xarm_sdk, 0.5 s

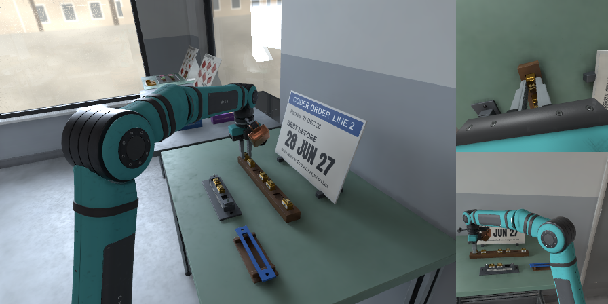R 537 579 48, 0 0 -100, 99 12 0, 17. Camera 316 -306 524, 15 88 -45, 98 -21 -7
arm.set_servo_cartesian([537.3, 579.0, 47.5, 179.9, 0.0, 96.7])
arm.set_gripper_position(134)

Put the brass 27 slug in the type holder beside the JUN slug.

arm.set_servo_cartesian([514.6, 540.2, 87.6, 179.9, -0.1, 96.7])
arm.set_gripper_position(3)
